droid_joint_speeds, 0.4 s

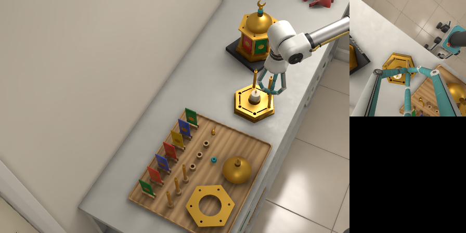R joints 82 84 -101 122 78 -75 -50, 417 -440 989, 1 0 -100, 0 100 0, 1, tips 0 -7 199, 5 3 198, -6 4 198. Torso joints 504. Base. Camera 268 535 2274, 28 -48 -83, -91 -40 -8

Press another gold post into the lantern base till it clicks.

[0.02, 0.02, 0.03, 0.01, 0.03, -0.04, -0.01, 0.99, 0.000, 0.000, 0.000, 0.000, 0.000, 0.000, 0.000, 0.000, 0.000, -0.001, 0.000, 0.000, 0.000]
